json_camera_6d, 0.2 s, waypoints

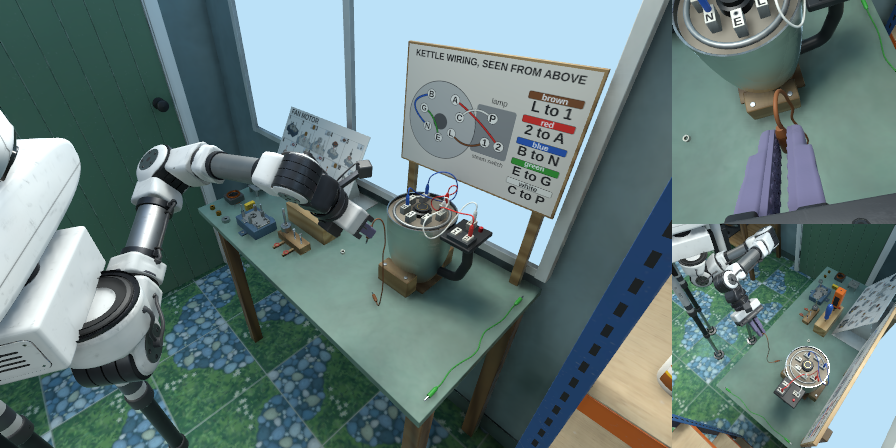R 62 12 733, 55 37 75, 60 45 -66, 7. Base. Camera 726, -5 -80 -60
{"arm": {"position": [0.062, 0.012, 0.733], "rotation": [0.582, -0.813, -0.022, 0.600, 0.447, -0.663], "gripper": 0.007}, "base": [0.000, 0.000, 0.000]}

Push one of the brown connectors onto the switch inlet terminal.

{"arm": {"position": [0.095, 0.019, 0.698], "rotation": [0.492, -0.857, -0.154, 0.592, 0.459, -0.663], "gripper": 0.000}, "base": [0.000, 0.000, 0.000]}
